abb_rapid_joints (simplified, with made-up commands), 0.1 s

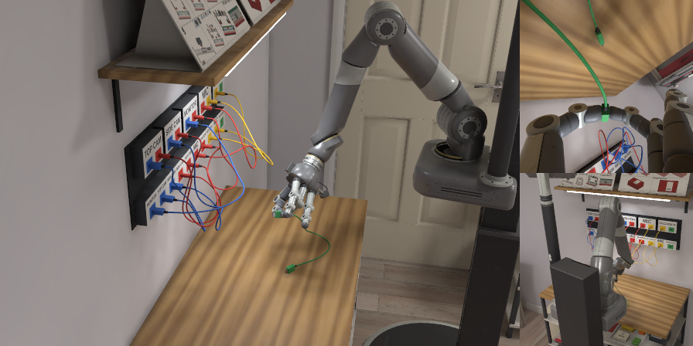R joints -27 36 -10 130 -49 -55 -24, 513 313 953, 27 72 -64, -68 61 39, 6, tips 0 -17 157, 30 107 171, 0 11 160, -30 95 176. Torso joints 826. Base. Camera -7 1846 1852, 32 -85 -42, -93 -36 1
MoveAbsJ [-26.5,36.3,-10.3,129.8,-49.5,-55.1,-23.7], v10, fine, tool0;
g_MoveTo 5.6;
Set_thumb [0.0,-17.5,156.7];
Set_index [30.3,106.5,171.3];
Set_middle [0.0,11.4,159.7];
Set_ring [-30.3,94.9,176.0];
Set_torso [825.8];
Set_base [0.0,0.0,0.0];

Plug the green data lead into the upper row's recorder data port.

MoveAbsJ [-19.4,31.1,-7.4,135.1,-47.2,-64.7,-12.9], v400, fine, tool0;
g_MoveTo 0.0;
Set_thumb [0.0,-1.5,146.7];
Set_index [30.3,107.7,170.7];
Set_middle [0.0,-15.7,140.7];
Set_ring [-30.3,94.1,176.0];
